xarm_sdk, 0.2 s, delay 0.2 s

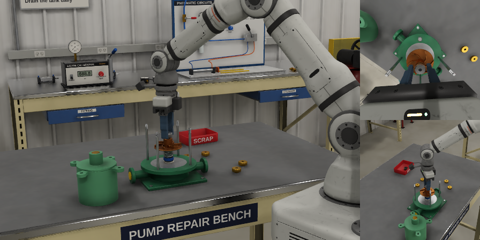R 630 123 148, 0 0 -100, 50 -86 0, 35. Camera -557 1069 544, 74 -63 -23, -65 -76 -2
arm.set_servo_cartesian([630.1, 122.5, 147.7, 179.7, 0.1, 30.1])
arm.set_gripper_position(271)

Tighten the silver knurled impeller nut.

arm.set_servo_cartesian([630.4, 122.0, 148.0, 179.9, 0.3, 86.5])
